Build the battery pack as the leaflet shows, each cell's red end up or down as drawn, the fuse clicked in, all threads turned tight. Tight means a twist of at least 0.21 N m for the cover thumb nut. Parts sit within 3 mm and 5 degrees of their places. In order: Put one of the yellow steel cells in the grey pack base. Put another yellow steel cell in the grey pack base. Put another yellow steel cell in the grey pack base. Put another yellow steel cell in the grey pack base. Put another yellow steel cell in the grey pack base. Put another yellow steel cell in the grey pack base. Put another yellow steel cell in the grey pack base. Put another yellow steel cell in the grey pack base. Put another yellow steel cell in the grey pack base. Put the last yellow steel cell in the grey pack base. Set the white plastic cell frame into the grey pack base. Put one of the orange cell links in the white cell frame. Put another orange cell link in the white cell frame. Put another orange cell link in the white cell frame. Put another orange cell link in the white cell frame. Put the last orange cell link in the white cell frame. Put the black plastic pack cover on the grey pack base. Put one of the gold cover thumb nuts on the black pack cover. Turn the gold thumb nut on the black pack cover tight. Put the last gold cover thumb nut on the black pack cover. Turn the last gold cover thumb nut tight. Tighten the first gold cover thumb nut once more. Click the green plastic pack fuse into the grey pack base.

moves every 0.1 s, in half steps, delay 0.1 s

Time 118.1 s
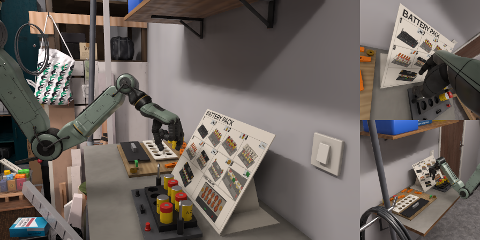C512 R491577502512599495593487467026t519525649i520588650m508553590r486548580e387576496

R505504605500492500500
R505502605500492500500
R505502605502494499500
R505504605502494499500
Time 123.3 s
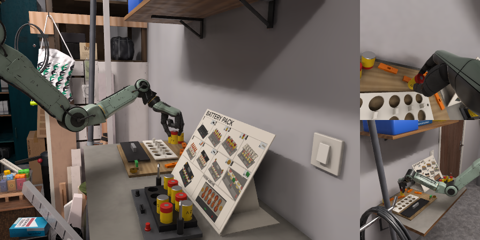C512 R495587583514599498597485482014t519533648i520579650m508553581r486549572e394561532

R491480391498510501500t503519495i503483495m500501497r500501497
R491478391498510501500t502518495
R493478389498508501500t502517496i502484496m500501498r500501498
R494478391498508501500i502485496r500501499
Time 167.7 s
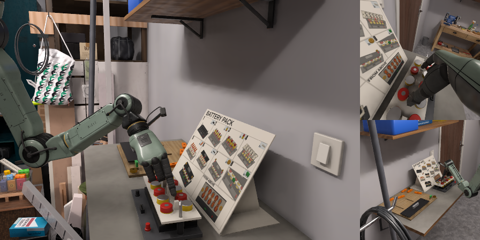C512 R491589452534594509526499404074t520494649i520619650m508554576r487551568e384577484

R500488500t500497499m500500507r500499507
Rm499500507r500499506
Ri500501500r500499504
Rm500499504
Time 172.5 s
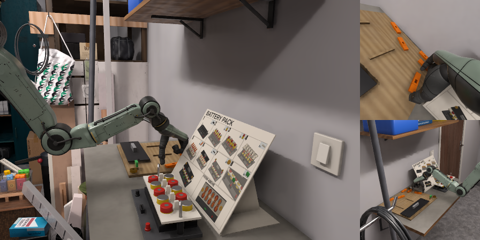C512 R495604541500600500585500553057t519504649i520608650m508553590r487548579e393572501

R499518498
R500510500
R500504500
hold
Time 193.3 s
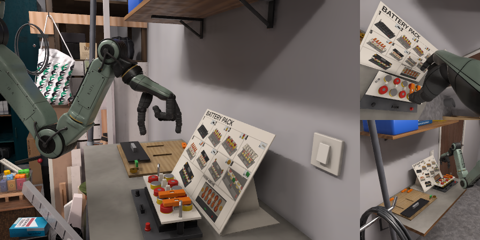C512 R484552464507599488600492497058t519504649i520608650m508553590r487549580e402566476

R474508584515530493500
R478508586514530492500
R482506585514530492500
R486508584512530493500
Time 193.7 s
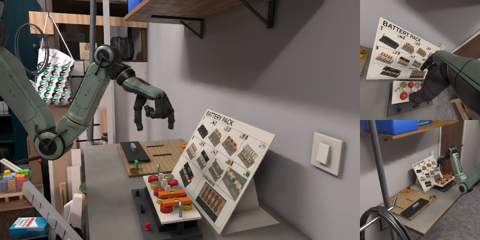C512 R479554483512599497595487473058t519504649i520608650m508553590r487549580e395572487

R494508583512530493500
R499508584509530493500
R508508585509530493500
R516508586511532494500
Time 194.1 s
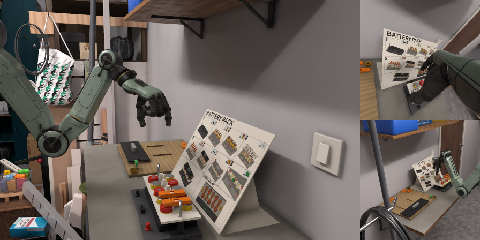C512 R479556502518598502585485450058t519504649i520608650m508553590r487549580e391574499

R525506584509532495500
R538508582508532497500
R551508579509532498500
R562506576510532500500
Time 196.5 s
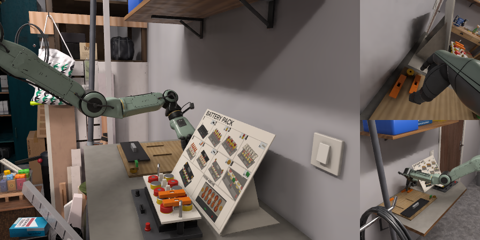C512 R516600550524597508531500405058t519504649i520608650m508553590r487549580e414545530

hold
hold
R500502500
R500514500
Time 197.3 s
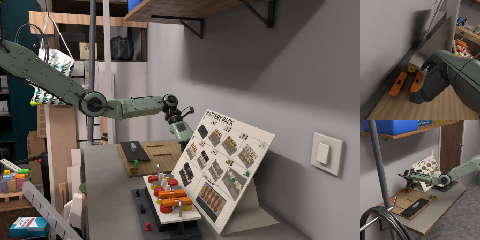C512 R516605550524597508531500405058t519504649i520608650m508553590r487549580e414544530

R499510498
R500504500500500500500
R500500500
hold
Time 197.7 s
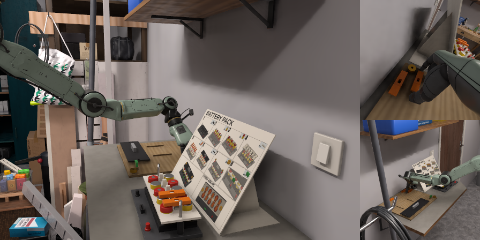C512 R516607550525597508531500405058t519504649i520608650m508553590r487549580e414545530

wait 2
Rt501504500i500496500
Rt500505500i500495500
Rt500505500i500495500
Rt500505500i500495500
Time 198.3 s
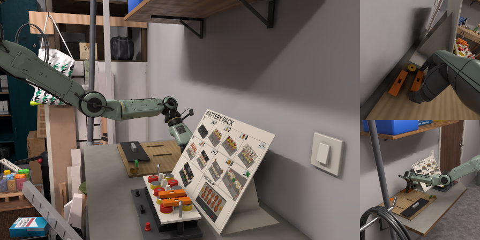C512 R516607550525597508531500405053t520507649i520604650m508553590r487549580e414545530

Rt500505500i500496500
Rt500503500
Rt500510500i500491500m500500498r500500498
Rt500516499i501484499m500500496r500500496
R500486500
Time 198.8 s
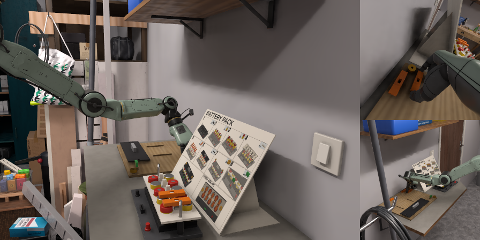C512 R516607550525597508531500405048t520510649i520600650m508553589r487549579e414545530

R500458500i502487499m500500496r500500496
R500432500t501510500i501490500m500500496r500500497
R500418500t501508500i500493500m500500496r500500497
R500414500t501506500i500494500m500500496r500501497
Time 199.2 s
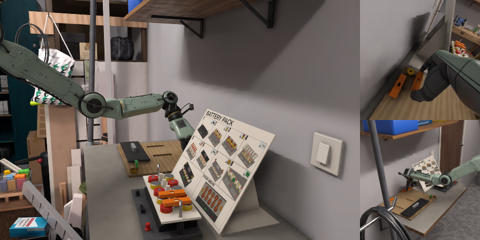C512 R516599550525597508531500405046t519511648i520599650m508553584r487549574e414545530

R500414500t501505500i500495500m500500497
R499412498t501504500i501496500m500500499
R495412496500498500500t500504500m500500501r500500501
R483426488499494498500t500505500i501495500m500500502
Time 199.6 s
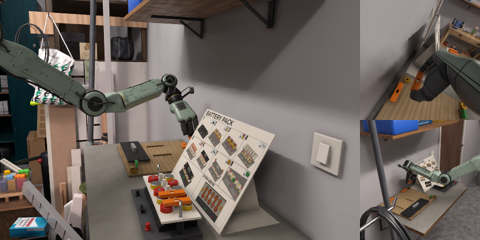C512 R516580550525596508531500405047t520511649i519600650m508553580r487550571e415543531

R469450476496488495500i500494500m500500501
R461468469496484495500t500507500i500493500r500501500
R456476466496482495500m500500498r500501499
R451484460495480494500r500501498
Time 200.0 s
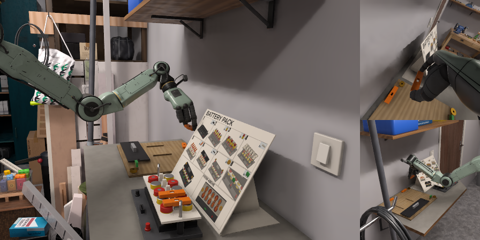C512 R510567546527596509539498408046t520511649i519600650m508553582r487550572e411550528

R447490455495476494500
R445490452497474492500
R443490446497474492500
R442490441497472492500
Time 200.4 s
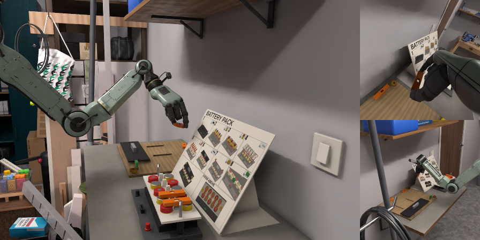C512 R499563536531595512554493416046t520511649i519600650m508553580r487551571e400563520

R443488436498468491500
R443486430499466493500
R448484426499466496500
R455484426499466496500
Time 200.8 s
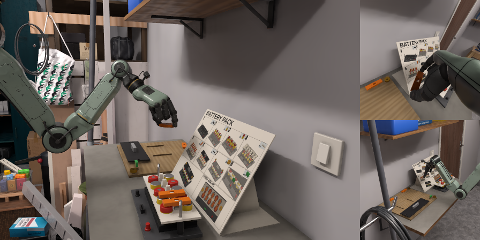C512 R486560523533593518572488432046t520511649i519600650m508553580r487551571e387574507

R462486425500466497500
R470486425502466499500
R478484423500466500500
R487486421500466500500
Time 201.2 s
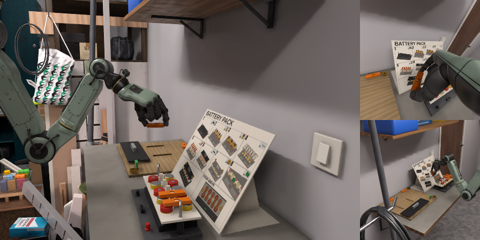C512 R477557507530592526587485453046t520511649i519600650m508553580r487551571e380579494

R500484419500466503500
R510484419499468506500
R522484414496468508500
R532484414495468509500
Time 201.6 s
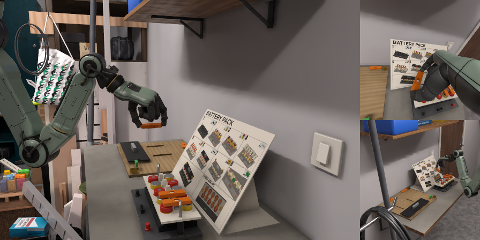C512 R476554489520592532596487477046t520511649i519600650m508553580r487551571e386576482

R538482415495468509500
R541482415493468508500
R544482416492468509500
R542488417492470509500
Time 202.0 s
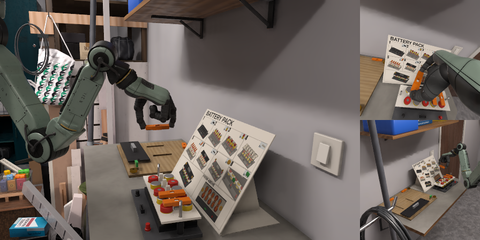C512 R483550470506595532600493503046t520511649i519600650m508553580r487551571e400566467

R538506425492472506500
R529526440492478503500
R517546467496488501500
R506562488497496500500t499506500
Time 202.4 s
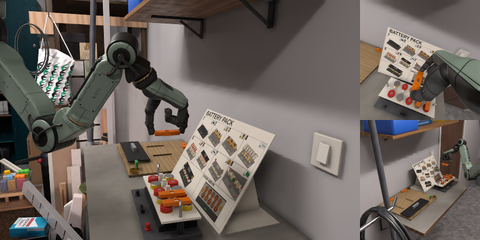C512 R491552453494596526597500525046t520511649i519600650m508553580r487551571e409555456

R500568500
R500566503
R500566503
R498566501
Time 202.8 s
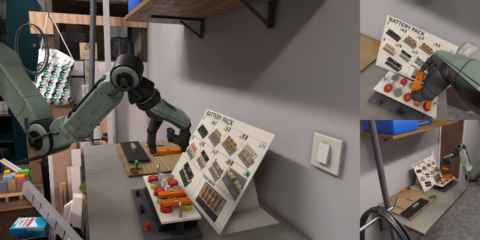C512 R492566452493596525596500527046t519511649i519600650m508553580r487551571e405559457

R498566501
R500562500t501507500m500501499
R500560500r500500499
R498552501
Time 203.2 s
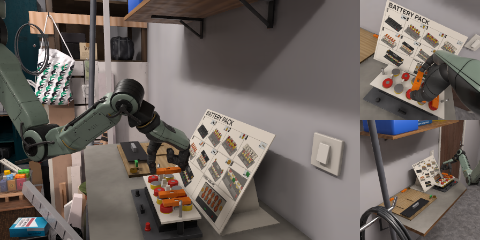C512 R492580452493597525596500527047t518511649i519600650m508553579r487551571e400564460

R498528501
R500506500
hold
hold
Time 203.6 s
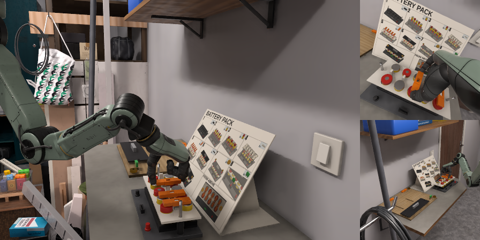C512 R492587452493597525596500526047t519511649i519600650m508554579r487551570e397566461

hold
R500504500
R500506500
R498506501
R498506501
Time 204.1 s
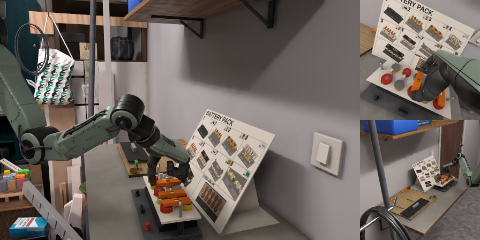C512 R492588452493597525596500527047t519511649i519600650m508554579r487551570e397566461

R500506500
R500504500
R500506500
R500508500
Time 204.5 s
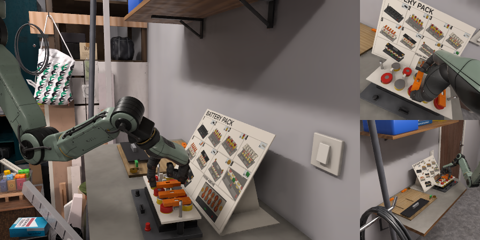C512 R492589452493597525596500527047t519511649i519600650m508554579r487551570e397566462

R500508500
R500508500
R500506500
hold
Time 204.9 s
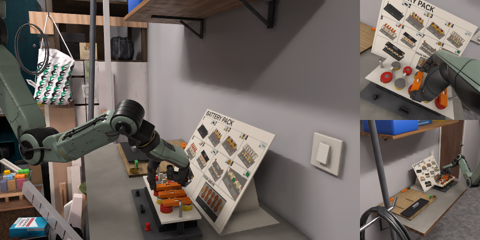C512 R492591452493597525596500526047t519511649i519600650m508554579r487551570e396567462

hold
Rt500504500i500496500
Rt500499500i500499500
Ri500501500
Rt500499500i500501500
Rt500499500i500501500
Rt500499500i500502500
Rt500495500i500505500m500500501r500500501
Rt500495500i500506500m500499505r500499505
Ri500505500m500500507r500499506
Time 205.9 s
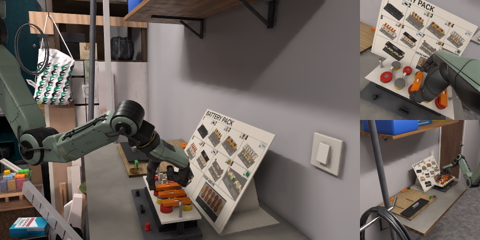C512 R492591452493597525596500526053t519507649i519604650m508554579r487550570e396567462

Rm500500507r500499506
R499486508m500500506r500499505
R496462521499496498500m500499504r500499504
R490458546496490498500
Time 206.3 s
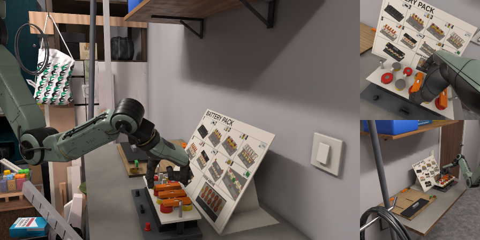C512 R492589453493597525596500527057t519504649i519608650m508553588r487549578e396567462

R484474578490482497500
R480494602488476497500
R478502608489474496500
R478504608491474495500
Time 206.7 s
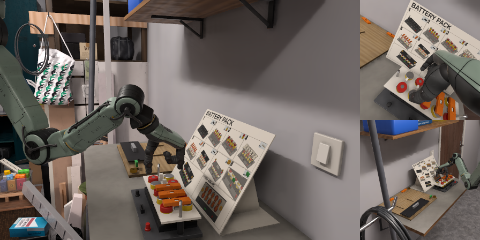C512 R488584471493598516591500541057t519504649i519608650m508552589r487548579e396569469

R479504607489474496500
R482504607491474495500
R483504609489474493500
R486504609489474493500
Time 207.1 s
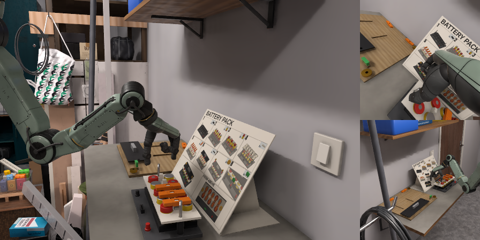C512 R484585494496600507582500558057t519504649i519608650m508552589r487548579e392573480

R488504608491474492500
R492504607493474491500
R495504608493474491500
R498502608493474491500
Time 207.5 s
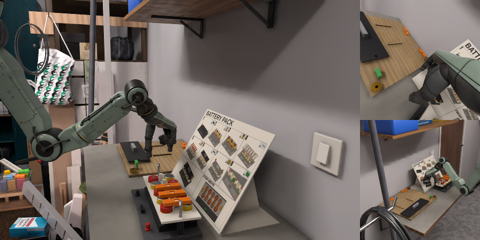C512 R482586518502600498569500573057t519504649i519608650m508552589r487548579e391574489

R500504608493474491500
R506504609494472489500
R509504607495472486500
R514504606495474486500
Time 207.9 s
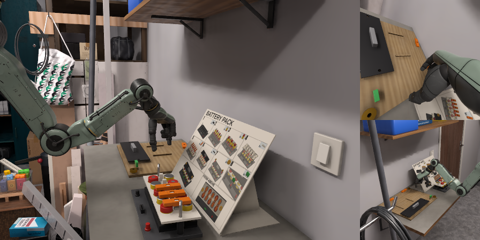C512 R483587542510599493552501585057t519504649i519608650m508552589r487548579e393572499

R518504605496474488500
R524504603497474487500
R530504601497474487500
R534504600497474487500
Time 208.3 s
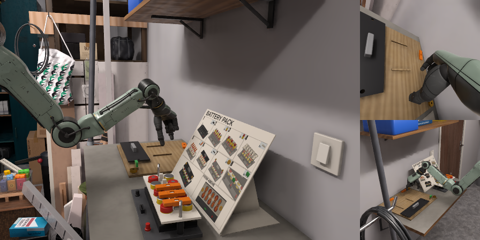C512 R488588565521598492534501594057t519504649i519608650m508552589r487548579e397568509

R537504597499474486500
R540504598499474486500
R540502598501476484500
R539502593502476486500
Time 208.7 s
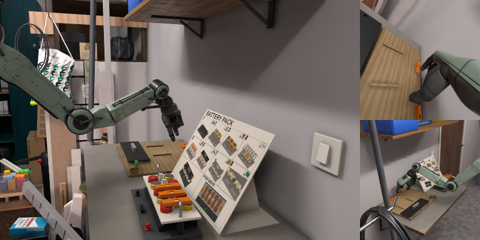C512 R497589587531595494515501599057t519504649i519608650m508552589r487548579e405559520

R536502583502478486500
R534502577503480488500
R529504566503482490500
R522502551501486492500
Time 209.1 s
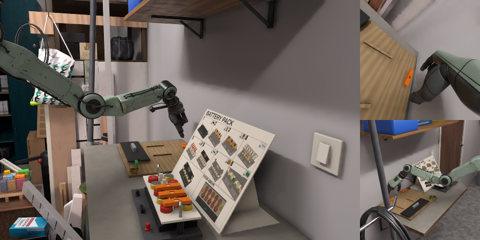C512 R505590606539592500498501600057t519504649i519608650m508552589r487548579e413546530

R512502526
R506500505503498498500
hold
hold
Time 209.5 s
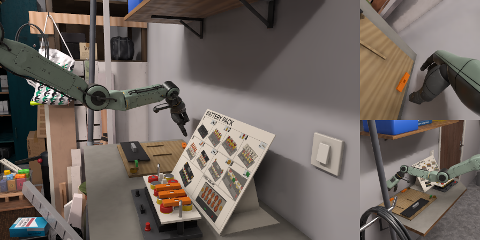C512 R507590611542591502494500600057t519504649i519608650m508552589r487548579e417539534

hold
R500500500
R500504500e500506500
R500518500e500520500
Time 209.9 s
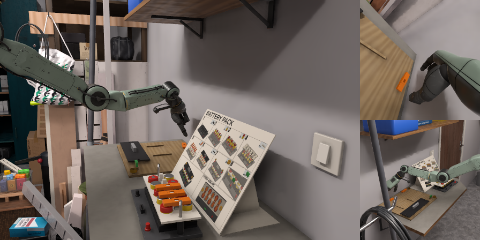C512 R507591611542591503494500600057t519504649i519608650m508552589r487548579e416539534

R500534500e500534500
R500542500e500540500
R500538500e500540500
R500526500e500530500
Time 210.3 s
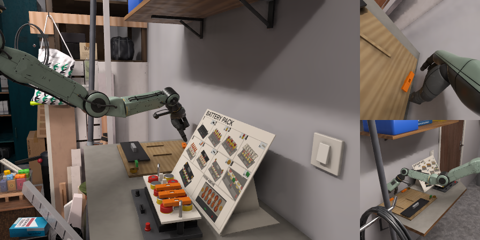C512 R507598611542591503494500600057t519504649i519608650m508552589r487548579e416545534

hold
hold
hold
hold
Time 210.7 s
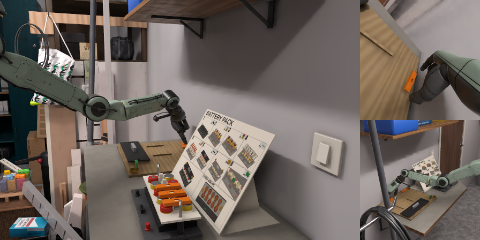C512 R507600611542591503494500600057t519504649i519608650m508552589r487548579e417549534

R500514500
R503526500
R503528500
R500522500
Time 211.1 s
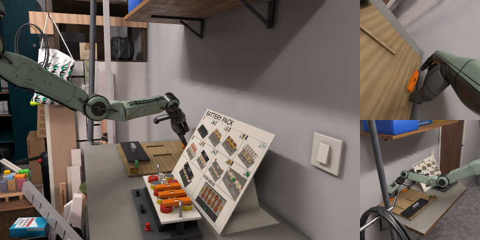C512 R507604611542591503494500600057t519504649i519608650m508552589r487548579e417549534

R499516498
R499512498
R500506500
hold
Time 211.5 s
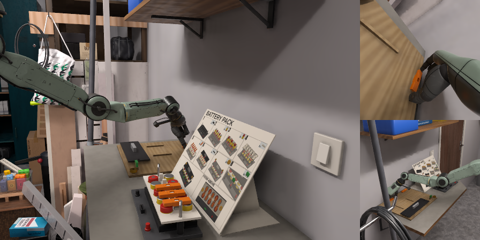C512 R507607611542591503494500600057t519504649i519608650m508552589r487548579e417549534

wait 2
Rt500504500i500498500
Rt500505500i500497500
Rt500505500
Rt500505500i500497500
Rt500505500i500497500
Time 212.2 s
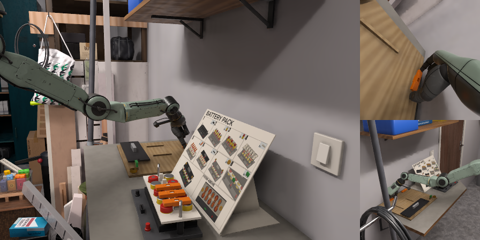C512 R507607611542591503494500600052t519508649i519605650m508552589r487548579e417549534

Ri500497500
Ri500497500
Rt500504500
Rt500513500i501488500m500500497r500500497
Rt501522498i502479499m500500496r500500496
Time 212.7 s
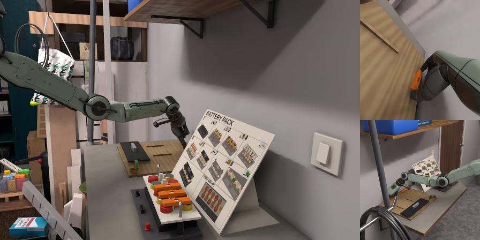C512 R507607611542591503494500600046t519512649i519602650m508552589r487548579e417549534

R498486494t501520498i502480498
R495460486500504500500t502518498i502482498m500500496r500500497
R491452469500510500500t501515499i501485499m500500496r500500497
R484464449500514500500t501512499i501488500m500500496r500500497
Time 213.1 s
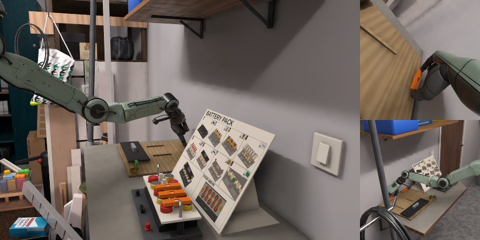C512 R507602609542590502496500600044t520514649i520601650m508552584r487549575e416551533

R479478438498516501500t500509499i501492500m500500496r500501497
R479482430498520501500t500506500i501494500m500500496r500501497
R476482420498524501500t499505500i500494500r500501497
R473484410498526501500t500505500i500495500m500501498r500501498
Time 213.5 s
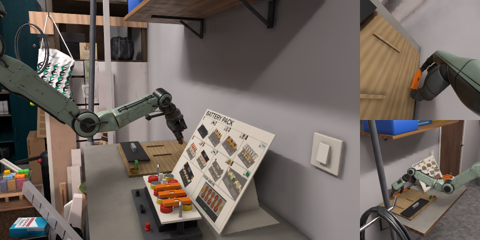C512 R502596595542591497509499600045t520513649i520602650m508552579r487549571e409563526

R473482402498528501500i500494500m500501500
R473482400498528501500t501507500
R474482398498528501500i501493500
R476482397498530501500m500500499r500501499
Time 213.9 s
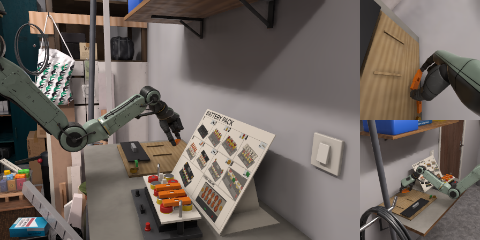C512 R496592573541591488529499596046t520513649i519602650m508553578r487550569e400574517

R478482396498530501500
R479482398498528501500i500493500
R480480396497528502500
R483480397497530502500
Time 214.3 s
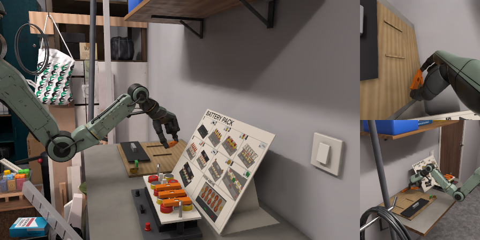C512 R491588550537591480549499587046t520513649i520602650m508553577r487551568e392581508

R486480397498530501500
R489480395498530501500
R492480395498530501500
R494482394498530501500
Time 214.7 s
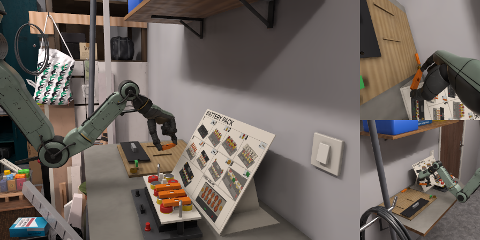C512 R488583527532591473567499574046t520513649i519602650m508553577r487551568e389584501

R496482394498530501500
R499480394498528501500
R504480394498528501500
R506480394497530500500
